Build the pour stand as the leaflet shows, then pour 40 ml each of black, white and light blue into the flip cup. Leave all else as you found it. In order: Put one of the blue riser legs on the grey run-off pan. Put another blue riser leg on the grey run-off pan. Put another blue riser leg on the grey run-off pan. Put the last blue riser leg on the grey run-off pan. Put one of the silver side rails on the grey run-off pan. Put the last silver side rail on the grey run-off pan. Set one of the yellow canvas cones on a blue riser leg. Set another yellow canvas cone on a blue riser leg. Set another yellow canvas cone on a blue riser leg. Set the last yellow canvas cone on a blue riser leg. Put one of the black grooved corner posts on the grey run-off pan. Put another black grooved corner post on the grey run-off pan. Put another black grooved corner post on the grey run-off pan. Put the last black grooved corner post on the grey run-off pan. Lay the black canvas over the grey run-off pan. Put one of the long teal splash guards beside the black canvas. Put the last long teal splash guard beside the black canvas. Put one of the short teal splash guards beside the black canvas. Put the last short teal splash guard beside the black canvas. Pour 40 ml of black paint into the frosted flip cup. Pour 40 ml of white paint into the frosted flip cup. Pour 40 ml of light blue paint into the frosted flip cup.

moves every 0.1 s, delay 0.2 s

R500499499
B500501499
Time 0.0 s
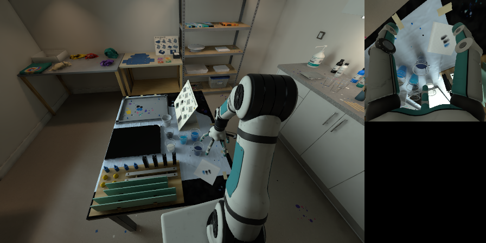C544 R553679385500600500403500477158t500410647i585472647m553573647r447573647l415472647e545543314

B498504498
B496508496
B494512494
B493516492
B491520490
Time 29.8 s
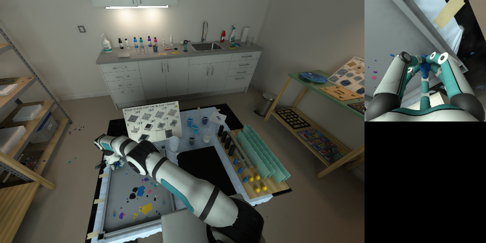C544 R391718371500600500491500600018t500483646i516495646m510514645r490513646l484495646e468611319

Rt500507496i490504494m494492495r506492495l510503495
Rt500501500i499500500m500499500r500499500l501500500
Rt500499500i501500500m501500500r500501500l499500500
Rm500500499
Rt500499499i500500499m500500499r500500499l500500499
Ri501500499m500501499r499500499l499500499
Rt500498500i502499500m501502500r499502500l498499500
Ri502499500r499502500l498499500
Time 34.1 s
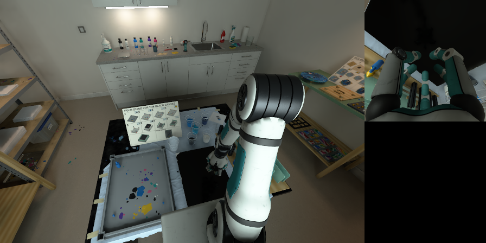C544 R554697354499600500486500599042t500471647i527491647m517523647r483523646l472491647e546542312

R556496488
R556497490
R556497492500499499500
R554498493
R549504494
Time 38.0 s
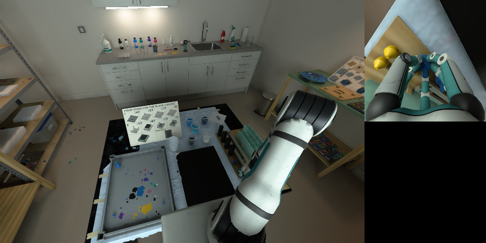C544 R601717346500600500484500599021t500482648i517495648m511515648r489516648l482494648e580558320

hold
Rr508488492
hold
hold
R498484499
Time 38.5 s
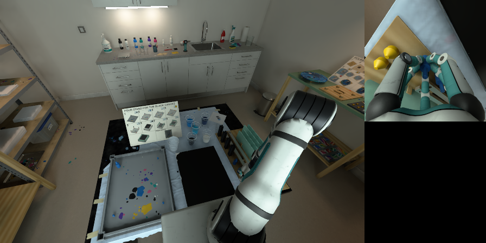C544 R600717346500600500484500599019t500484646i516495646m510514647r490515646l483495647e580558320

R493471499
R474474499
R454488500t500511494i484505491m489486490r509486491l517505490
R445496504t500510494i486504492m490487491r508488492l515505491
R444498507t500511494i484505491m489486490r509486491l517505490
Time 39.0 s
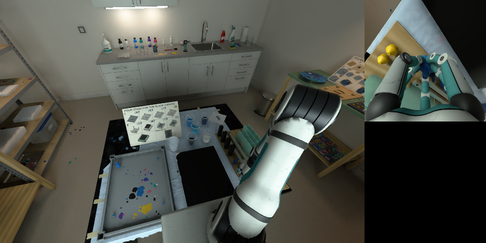C544 R593709346500600500484500599019t500484646i516495646m510514647r490515646l483495647e573552316

R444498511t500513492i482506489m488484488r510485489l519506488
R445499514t500514492i480506488m487483487r512483488l521506487
R445499514
R445499512
R444499508
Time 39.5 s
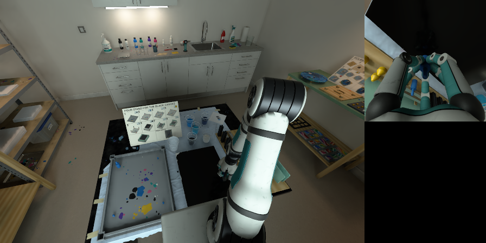C544 R564708352501600500484500599018t500484646i515495646m510514646r490515646l484495646e556549320

R443499504
R443499499
R444499496
R444499493
R444499490
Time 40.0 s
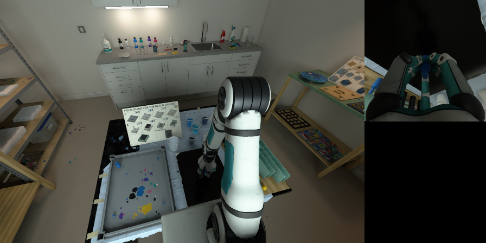C544 R534708354501600500484500599018t500484646i515495646m510514646r490515646l484495646e538548322

R445499485
R447499481
R448499478
R449499476
R451499472
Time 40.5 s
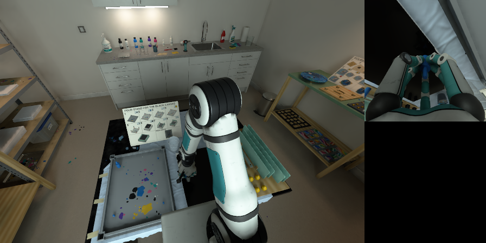C544 R506707347501600500484500599018t500484646i515495646m510514646r490515646l484495646e520548318

R454499468
R456499465
R457499463
R457499463
R456499464
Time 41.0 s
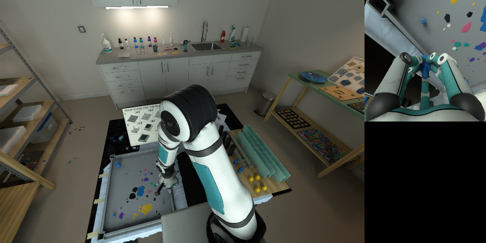C544 R481707331501600501484500599018t500484646i515495646m510514646r490514646l484495646e505548308

R454499466
R453498469
R450498475
R447499481
R445499485
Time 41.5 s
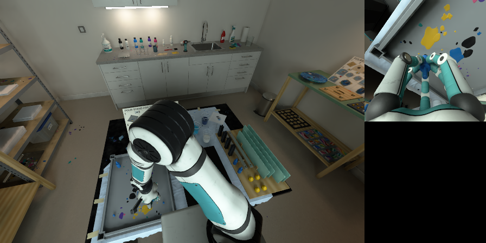C544 R457707313501600501484499599018t500484646i515495646m510514646r490514646l484495646e493550296

R445498486t500512493i484506490m488486489r509486490l518505489
R445498487t500510495i487505493m490488492r507488493l515504492
R446499487
R449499488m490488491l515505491
R454500489r508488492
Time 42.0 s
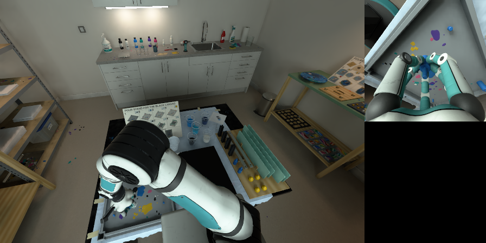C544 R427706305501600500484500599019t500484646i516495646m510514647r489515646l483494647e481557289

R470504492
R486508496
R496507499t500511494i486505492m490487491r509487492l516505491
R500504500t500510494i487505492m490488491r508488492l515505491
R501501500
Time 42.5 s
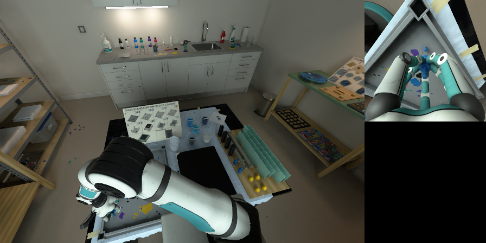C544 R410709301501600500484500599019t500483646i516495647m510514646r489514646l483495647e473566287

hold
hold
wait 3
R502499500
hold
hold
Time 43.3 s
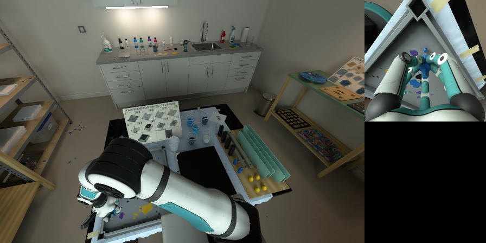C544 R410710301500600500484500599019t500483646i516495646m510514646r489515646l483495647e472567287

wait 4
R501499499
R500501497
R499502496
R499502496t500510495i487504493
R499502497
R499502497
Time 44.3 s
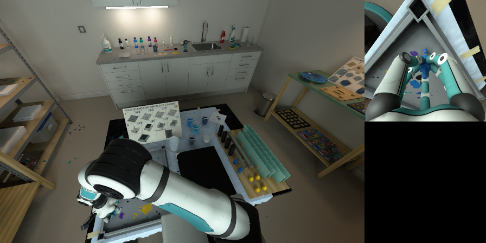C544 R410711300500600500484500599019t500483646i516495646m510514646r489515646l483495647e471567286

R499502497
R499502496
R499502496
R499502496
R500502497
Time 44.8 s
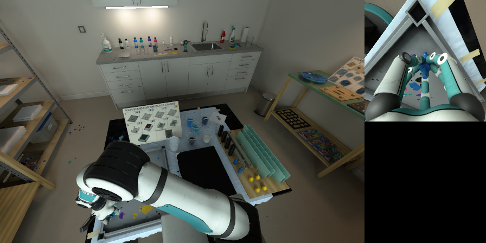C544 R409712299500600500484500599019t500483646i516495646m510514646r489514646l483494647e470568286

R501503499
R501505500
R501505500m491488492
R501505499
R501504499
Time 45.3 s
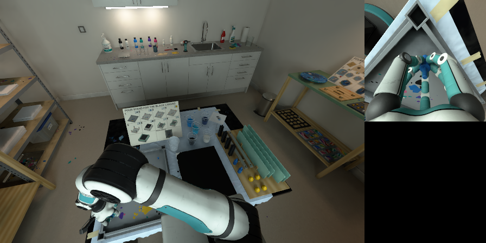C544 R409714298500600500484500599019t500483646i516495646m510514646r489514646l483494647e469570285

R501504500
R501504500
R501505500
R501505499
R501504499
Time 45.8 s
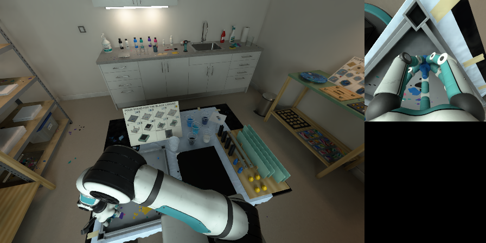C544 R409717298500600500484500599019t500483646i516495646m510514646r489514646l483495647e468572286

Rt500511494i486504492m490487491r509488492l516506490
R501499500t500513493i483505490m488484489r511485490l519507488
Rt500514492i482506489m488483488r511484489l520507488
hold
Rl520506488
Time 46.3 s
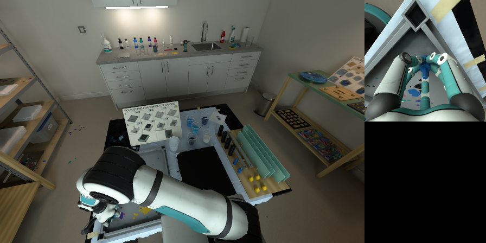C544 R408718298500600500484500599018t500484646i516495646m510514646r490515646l483495646e467573286

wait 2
Rt500512494i485505491m489486490r509486491l517505490
Rt500505498i493502497m495494497r504494497l507502497
Rt500499500i501500500m501500500r500501500l499500500
hold
R501500499m500500499r500500499
Rt500499499i500500499m500501499r500500499l500500499
Rt500498500i502499500m501502500r499501500l498499500
Rt500497500m501502500r499502500l498499500
R501498500t500498500i502499500m501501500r499502500
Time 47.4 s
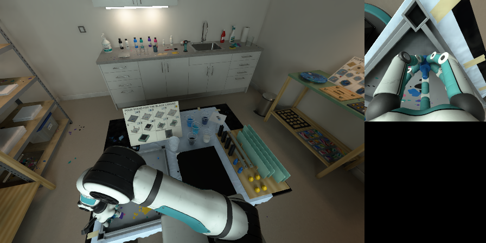C544 R408718298500600500484500599023t500481646i517495646m512516646r489517646l481494646e467573286

R501489500r499501500
R502477500t500499500i502499500m501501500l499500500
R505469501t500495500i505498500m503504500r497503500l496498500
R511468503t500492500i508498500m504506500r495506500l493498500
R527477508500499500500r496505500l494498500
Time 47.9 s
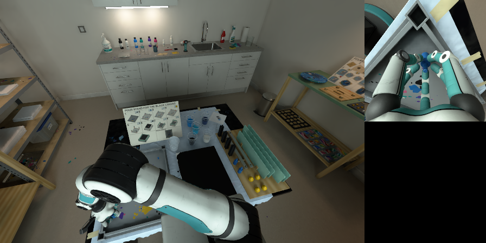C544 R409712298500600500484500599028t500479646i520493646m513517646r487518646l479493647e469570285

R544488514
R554495517
R555496518
R555497518
R554497518500499500500
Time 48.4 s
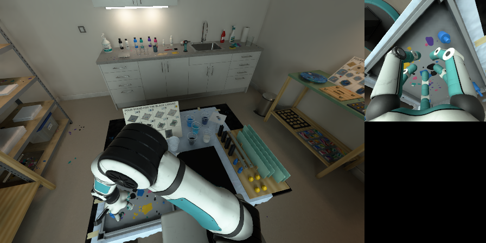C544 R428704304500600500483500599042t500471646i527491646m517523646r483524646l473491647e481557288

R554496518
R554496520500499499500
R552496523
R550496527
R549496529
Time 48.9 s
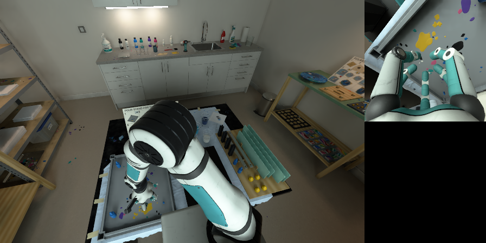C544 R456702315499600500482500598042t500471646i528491646m517523646r483524646l473491647e494548294

R548496531
R546496534501499499500
R545497535
R546497535
R547496534
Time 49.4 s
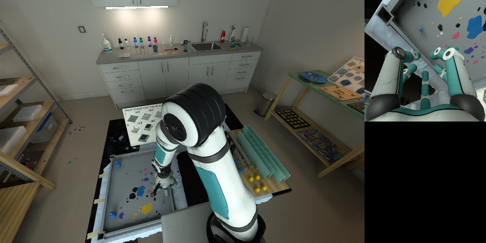C544 R481701331500600500481500598042t500471646i528491646m517523646r483524646l473491647e507544303

R549496530500499500500
R551497526
R553497523
R554497520
R555497516
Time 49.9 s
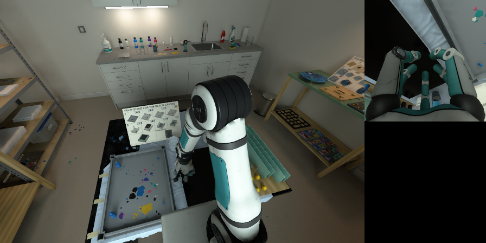C544 R506699347499600499480501598042t500471646i528491646m517523646r483524646l473491647e521543310

R556497513501499498500
R557496509
R558496505
R558497502
R558497500
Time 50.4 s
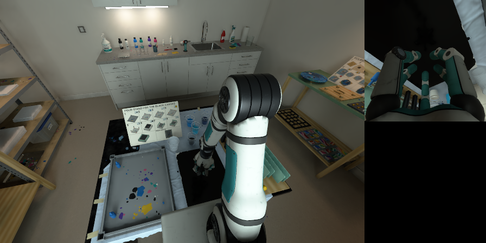C544 R535698354500600500479500598042t500471646i528491646m517523646r483524646l473491647e536542313

R558496499500499499500
R558496498
R558496500
R557496503
R557496508500499499500
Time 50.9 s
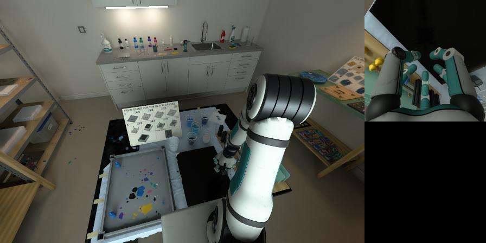C544 R565696354499600500478500598042t500471646i528491646m517523646r483524646l473491647e551542312

R556497513
R550503515
R542509515
R527514510
R511515503
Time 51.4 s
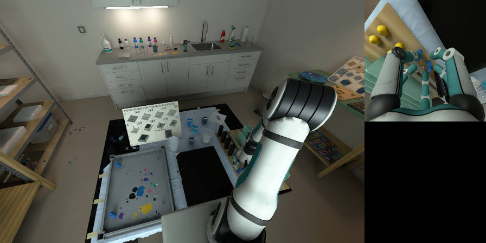C544 R593696360499600500477500597042t500471646i528491646m517523646r483524646l473491647e564546313

R501511500
R499505500
hold
R500500499
R500500499
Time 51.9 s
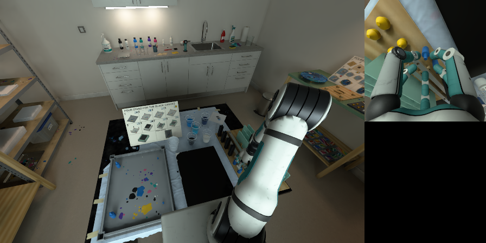C544 R597702362500600500477500597042t500471646i528491646m517523646r483524646l473491647e570552318

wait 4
R499499499
hold
R499499499
hold
hold
R500510499
R500521500500499500500
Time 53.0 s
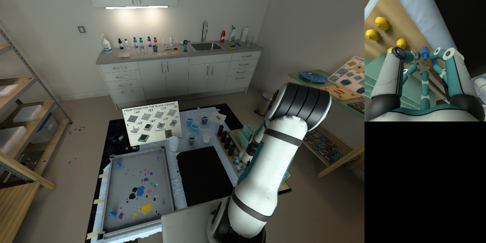C544 R597702361500600500477500597042t500471646i528491646m517523646r483524646l473491647e570552318

R500528500
R500529500
R500523499
R500515500
R499506499
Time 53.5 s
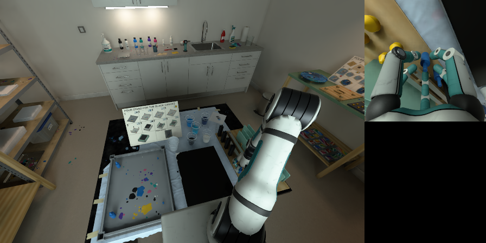C544 R597715362500600499476500597042t500471646i528491646m517523646r483524646l473491647e574559324

hold
R500499499
Ri499500500m499499500l502500500
Rt500504500i495501500m497496500r502497500l505502500
Rt500507500i492502500m495493500r504494500l508503500
Rt500510501i490503500m494492500r506492501l510503500
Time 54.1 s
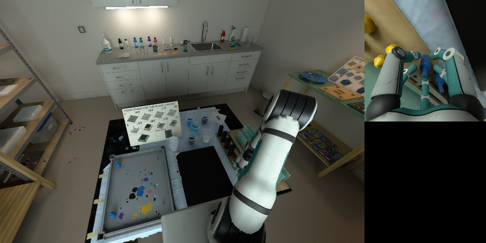C544 R597717362500600500476500597042t500471646i528491646m517523646r483524646l473491647e575562327

Rt500511501i489503500m493491500r507491501l510503500
Rt500505500i495502500m497496500r504494500l506502500
Rt500501499i499500499m500499499r503495499l501500499
Rt500505498i494502497m496494497r504495497l507502497
Rt500512495i486505493m491487492r508489493l515505492
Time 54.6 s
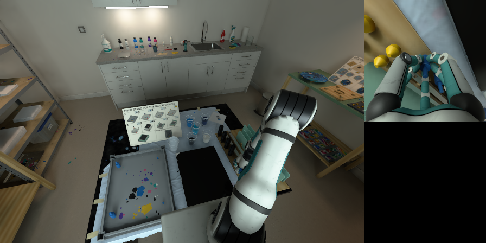C544 R597717362500600500476500597021t500482648i518494647m511515648r489516648l483494648e575562327

Rt500517491i479507487m487482487r512483487l521507487
Rt500517490i477507486m486480485r513482486l523507485
hold
Rt500516491l522506486
Rm487481486
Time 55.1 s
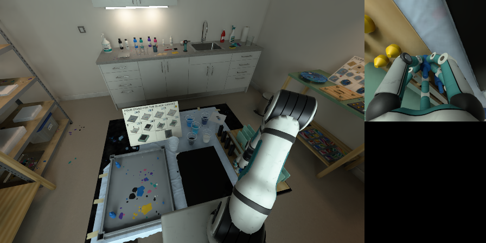C544 R597717362500600500476500597018t500483647i517495647m510514647r490514647l484495647e575562327

hold
R499497499
R499484499
R496471500
R479472503
R460481507
R449491510
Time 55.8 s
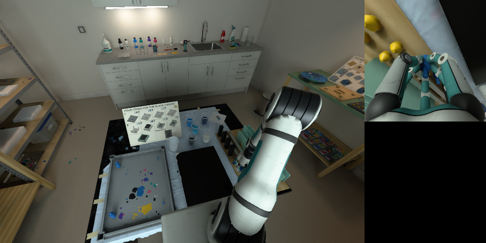C544 R596710362500600500477500597018t500483647i517495647m510514647r490514647l484495647e573557324

R446496511
R445499511
R445498510
R445498510
R445499511
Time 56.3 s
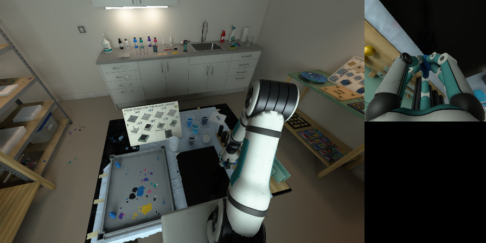C544 R568706368501600500476501597018t500483647i517495647m510514647r490514647l484495647e557552325

R445499511
R445499511
R445498511
R445498511
R445499511
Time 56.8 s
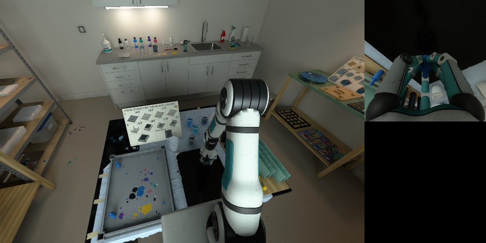C544 R539706373501600500476501597018t500483647i517495647m510514647r490514647l484495647e541552327

R446499511
R446499510
R446498511
R446498511i478505486m487480486r514483487
R446499511
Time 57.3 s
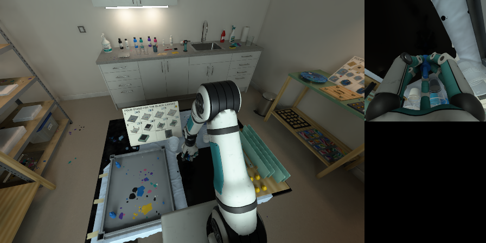C544 R510706379501600500477500597018t500483647i516495647m510514647r490514647l484495647e525555329

R446499511
R446498511
R446498511
R447499510
R450501510
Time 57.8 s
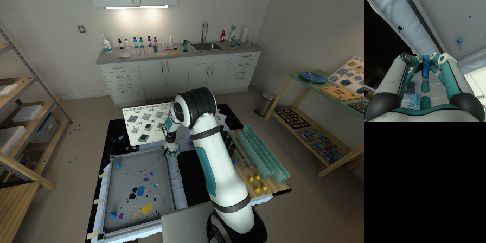C544 R481705385501600500477500597018t500483647i516495647m510514647r490514647l484495647e511561330

R456504509
R473509505
R489511502
R499508500
R501504500
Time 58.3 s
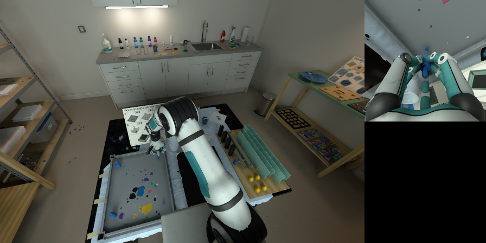C544 R460708389501600499476501597018t500483647i516495647m510514647r491514647l484495647e499571331

hold
R501500499
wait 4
R502498500
hold
hold
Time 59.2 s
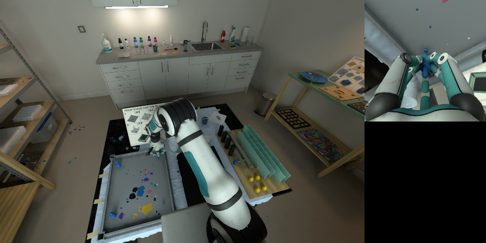C544 R459710389500600500476500597018t500483647i516495647m510514647r491514647l484495647e498573332

hold
hold
Rt501516491i478506486m488480486r513483487
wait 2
R501500498
R500501497
R500502496
R499502496
R499502496
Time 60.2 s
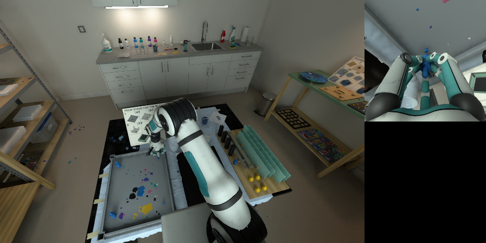C544 R459711389500600500476500597018t500483647i516495647m510514647r490514647l484495647e498573332

R499502495
R499502495
R499502496
R500503497
R501504498
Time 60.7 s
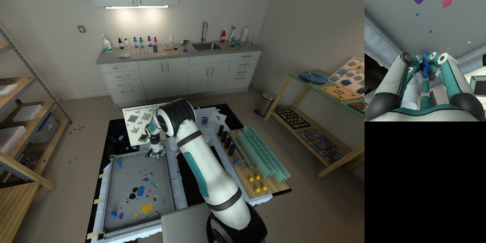C544 R458712387500600500476500597018t500483647i516495647m510514647r490514647l484495647e497573332

R501504499
R501504499
R501506499
R501499500
R501499499
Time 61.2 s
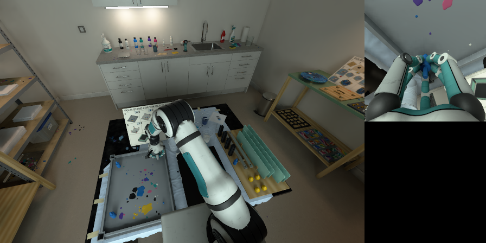C544 R458714387500600500476500597018t500483647i516495647m510514647r490514647l484495647e496574332

hold
hold
hold
hold
hold
